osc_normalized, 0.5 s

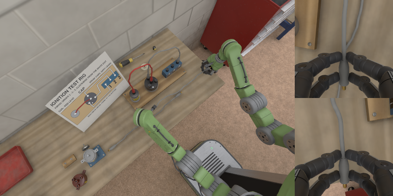R 625 -255 90, 16 13 -98, 98 -14 14, 3, tips 18 -10 147, 18 9 146, -18 13 146, -18 -13 146. L 619 249 90, 15 -10 -98, -98 -15 -13, 3, tips 19 9 146, 18 -10 146, -18 -12 146, -18 14 145. Base. Camera 436 348 1099, 26 -18 -95, -62 -78 -2

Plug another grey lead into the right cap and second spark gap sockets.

[0.037, 0.148, 0.324, 0.294, -0.313, -0.327, 1.00, 0.000, 0.000, 0.000, 0.000, 0.000, 0.000, 0.000, 0.000, 0.000, 0.000, 0.000, 0.000, 0.032, -0.216, 0.333, -0.297, -0.318, 0.305, 1.00, 0.000, 0.000, 0.000, 0.000, 0.000, 0.000, 0.000, 0.000, 0.000, 0.000, 0.000, 0.000, 0.000, 0.000, 0.000]
